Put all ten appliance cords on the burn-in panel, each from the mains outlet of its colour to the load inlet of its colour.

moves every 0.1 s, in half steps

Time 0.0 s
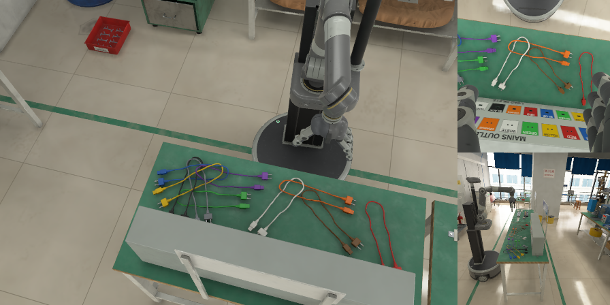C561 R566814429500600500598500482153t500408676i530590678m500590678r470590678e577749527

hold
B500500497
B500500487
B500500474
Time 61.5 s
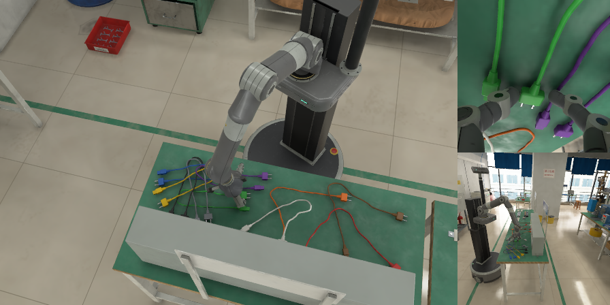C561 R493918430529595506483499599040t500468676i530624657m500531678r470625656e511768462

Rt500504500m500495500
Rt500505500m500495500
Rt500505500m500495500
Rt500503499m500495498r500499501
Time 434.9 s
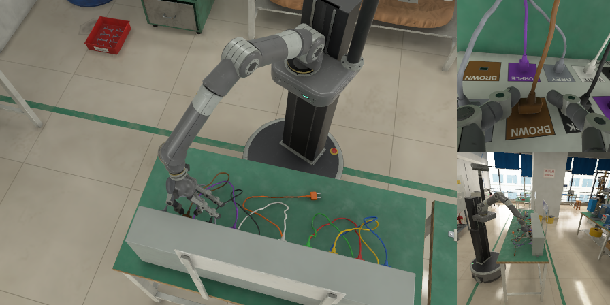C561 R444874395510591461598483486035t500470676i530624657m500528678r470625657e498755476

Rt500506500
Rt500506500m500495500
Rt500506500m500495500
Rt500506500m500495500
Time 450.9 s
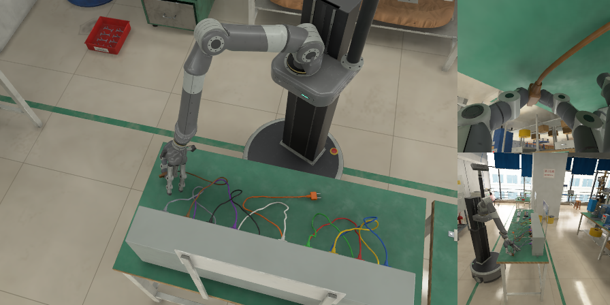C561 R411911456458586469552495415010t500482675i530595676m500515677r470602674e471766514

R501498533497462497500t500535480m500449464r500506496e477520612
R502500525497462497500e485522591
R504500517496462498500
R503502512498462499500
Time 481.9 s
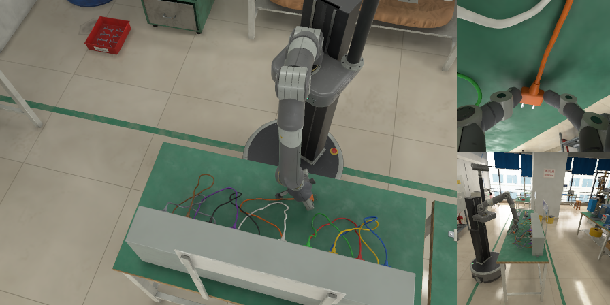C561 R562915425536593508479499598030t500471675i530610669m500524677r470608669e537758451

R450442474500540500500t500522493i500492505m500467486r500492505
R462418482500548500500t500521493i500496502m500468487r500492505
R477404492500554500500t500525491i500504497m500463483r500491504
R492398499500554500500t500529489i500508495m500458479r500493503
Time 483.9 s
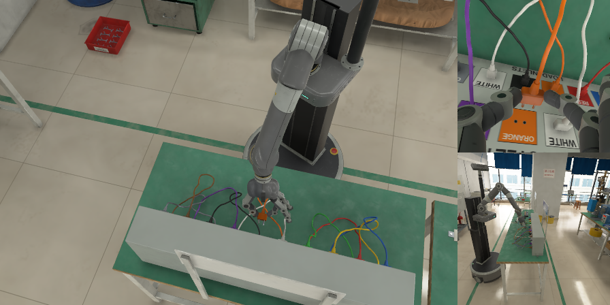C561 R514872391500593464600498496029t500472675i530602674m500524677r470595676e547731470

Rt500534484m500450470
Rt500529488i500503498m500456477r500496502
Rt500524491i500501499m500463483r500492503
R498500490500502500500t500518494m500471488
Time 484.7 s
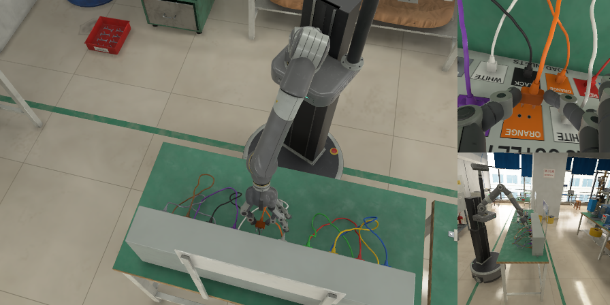C561 R512873382500593463600497492031t500471676i530601674m500524678r470592678e549735466

R490500461498502499500
R492500468
R492498477
R494498482
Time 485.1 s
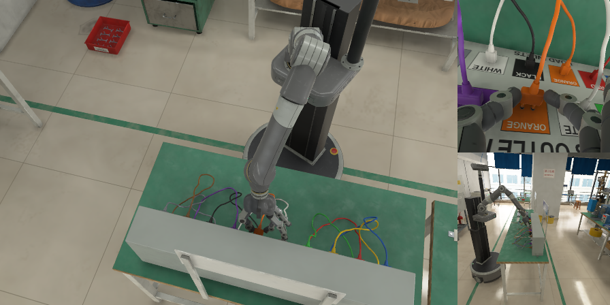C561 R510873376500593463600497492031t500471676i530606672m500524678r470593676e549740462

R494500482
R494500482
R495498481t500519493m500470487r500501500
R493500475t500523491m500465484
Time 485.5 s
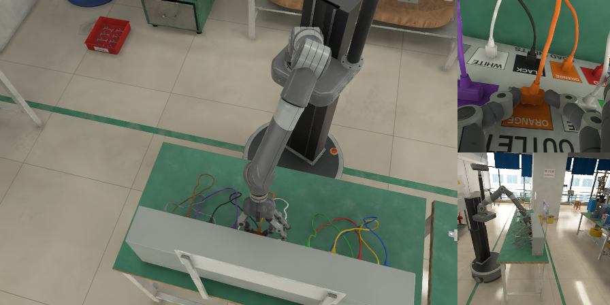C561 R510873373500593463600497492030t500471675i530606672m500525678r470594676e549742460

R493502475t500527489m500460480
R495500476t500530488m500455476
R495500472t500533486m500450472
R495500472t500536483m500446467
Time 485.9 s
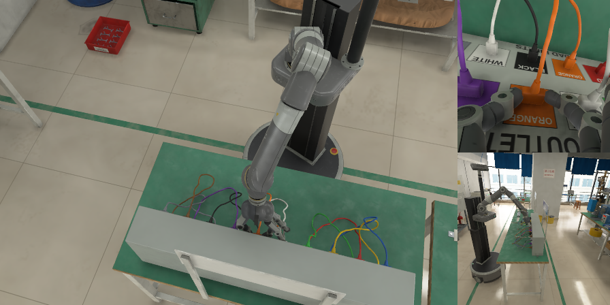C561 R509873371500593464600497491029t500473675i530607671m500525678r470595676e550744458

hold
R498500475
hold
hold
R500500489e494496504
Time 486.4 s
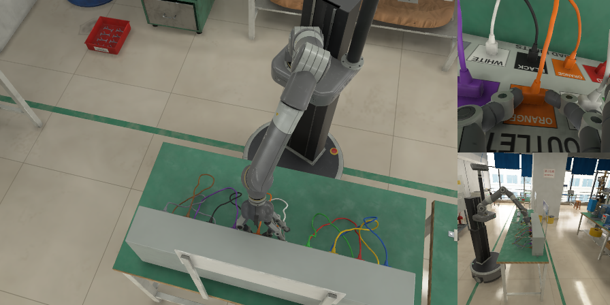C561 R509873371500593463600497491029t500473674i530607671m500525678r470595676e549744458

R504500500t500534484i500502499m500447468e493488510
R504500502t500526490i500505496m500458479r500506497
Rt500509498i500509493m500483494r500513493
Rt500497501i500515488m500503500r500521488
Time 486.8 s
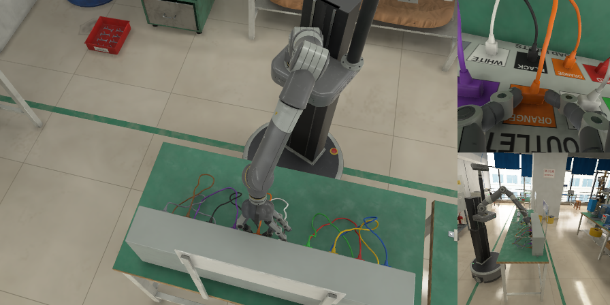C561 R509873371500593462600497491031t500471675i530613666m500525678r470604672e548742459

Rt500496501m500505500r500522486
Rt500496501i500509493m500506500r500517488
Rt500497501m500504500
Rm500501500
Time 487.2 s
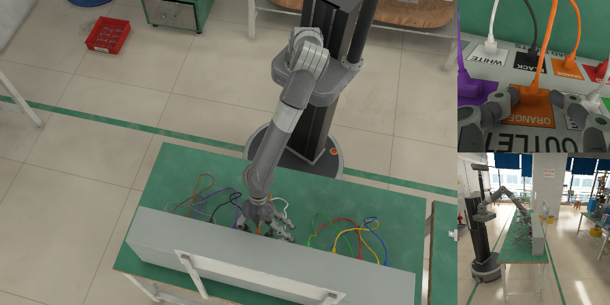C561 R509873371500593462600497492041t500467676i530625657m500531678r470623659e549743459

R501496503t500495500m500502500r500502498
R506478518t500497500
R510460537
R516448559t500500499
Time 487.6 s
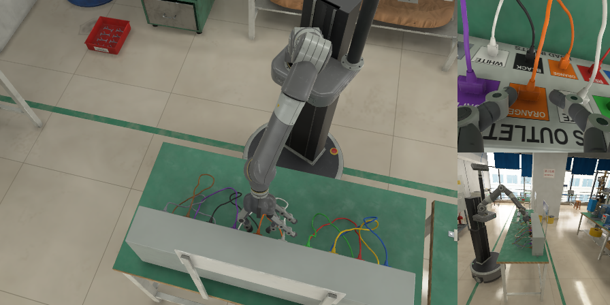C561 R511867377499593462600497492045t500464676i530625657m500533678r470623659e550738463

R521446574t500497500m500504500r500503497
R526452583502500501500t500493500m500508500
R530462589
R531468591501502503500
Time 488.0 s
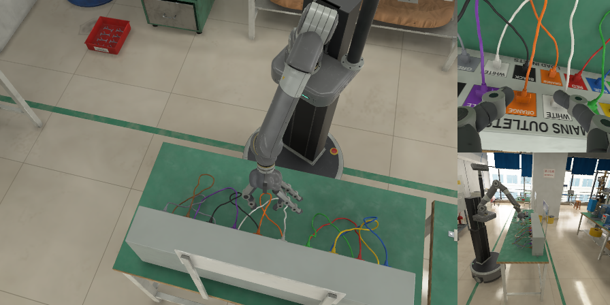C561 R516857395499592462600498491058t500459676i530625657m500539678r470622659e554724478

R532472594
R532474594502500501500
R530476593
R531492587504500502500
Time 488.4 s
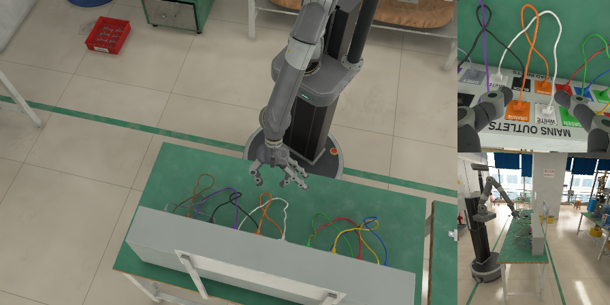C561 R523851416497592462600499491060t500458676i530625657m500540678r470622659e557714497

R526512578
R518530551502500501500
R508538523
R501526507
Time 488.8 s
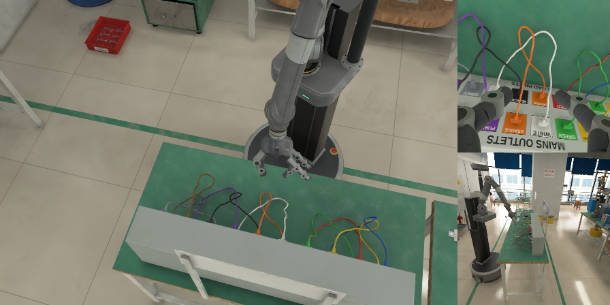C561 R526857425496593463600500491060t500458676i530625657m500540678r470622659e555712501

R501510503
hold
R499500502
R494500500t500505500m500496500r500502498
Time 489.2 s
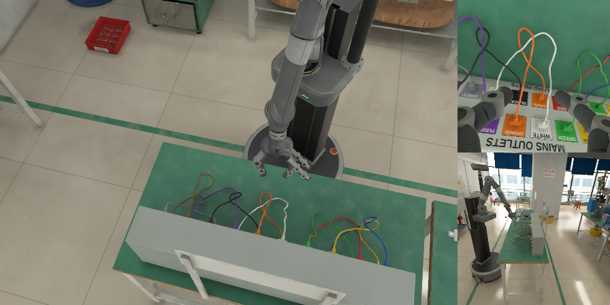C561 R526858425496593463600500491059t500458676i530625657m500540678r470622659e555712501

R474500504t500512500m500488500
R452500510497500501500t500512500m500488500
R433500515496498500500t500504499m500495499
R419502518496498498500t500516495i500497503m500477492r500500499
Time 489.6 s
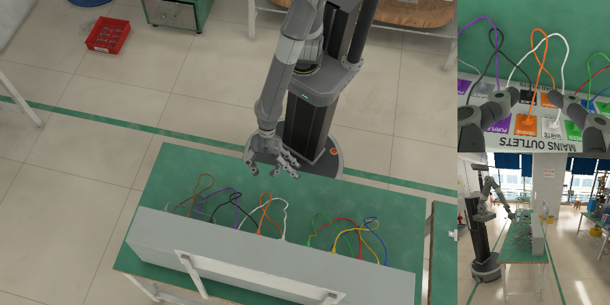C561 R515858428497592461600500492038t500468676i530625657m500529677r470621660e550712501

R410502518496498498500t500505499i500499500m500494499r500503497e451508499
R401500519496498500500t500517495i500497502m500477492r500501499
R397502524496498500500t500497502i500502498m500508504r500506495
R395502523496500500500r500505496
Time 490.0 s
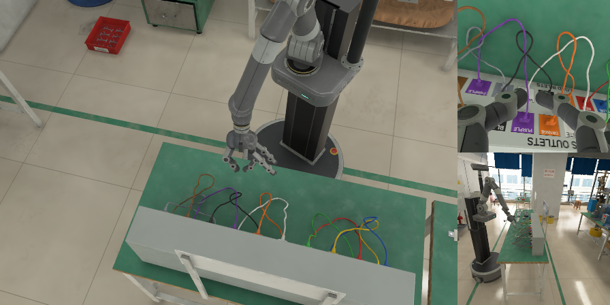C561 R493858432498591458600499493016t500478674i530623658m500517675r470621660e539715499

R396502521496500500500
R396500521493498501500r500502498
R395500523
R396502521496500500500r500501499
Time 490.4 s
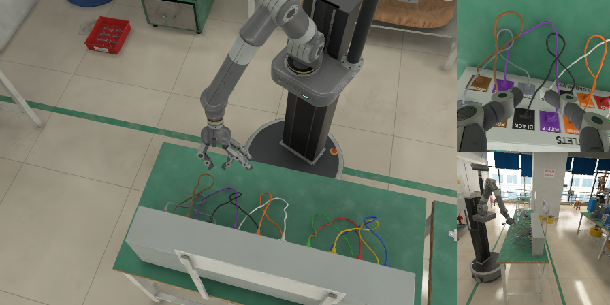C561 R469859437498589455600499494030t500472676i530625657m500525678r470624658e527719497

R398502520494498500500
R396502521
R395502523496500500500
R396502521493500501500
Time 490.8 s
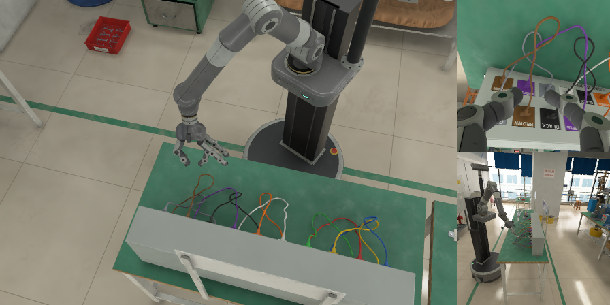C561 R446859441500587452600498495030t500472676i530625657m500526678r470624657e514727495

R396504519493498501500
R396508519
R399520514496500500500
R402532506493500501500
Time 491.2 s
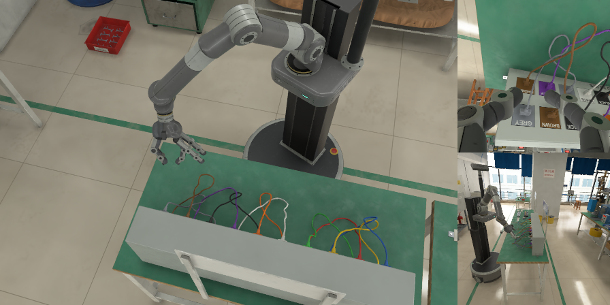C561 R423862444501586448600498497030t500472676i530625657m500526678r470624657e499738494

R414552494493498501500
R430570481
R455586468497500501500
R477592458
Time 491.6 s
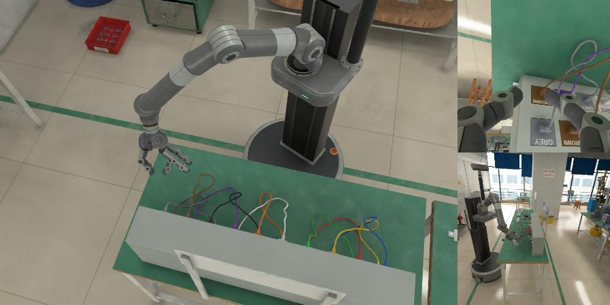C561 R410879439502584446600497499030t500472676i530625657m500526678r470624657e485756492

R496590448
R513582438
R538562427
R555542421499502502500
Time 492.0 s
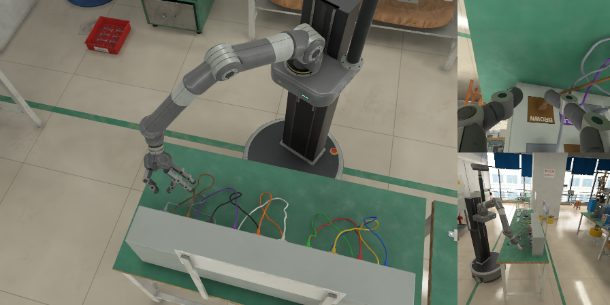C561 R414894425501584446600497499030t500472676i530625657m500526678r470624657e482769485

R555526421
R545518424
R525512430
R509510439
